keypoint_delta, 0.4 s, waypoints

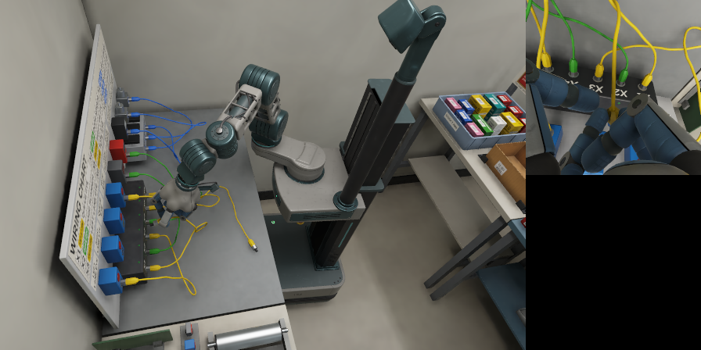R -187 903 557, -34 93 -11, -30 -22 -93, 33, tips 0 -31 128, -24 0 98, 0 21 154, -21 0 154. Base. Camera 1916, 7 77 63, 100 -10 0

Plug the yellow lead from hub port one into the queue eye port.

R462509493485493490481494525t500500500i500500500m500489494r510500495 B500500500
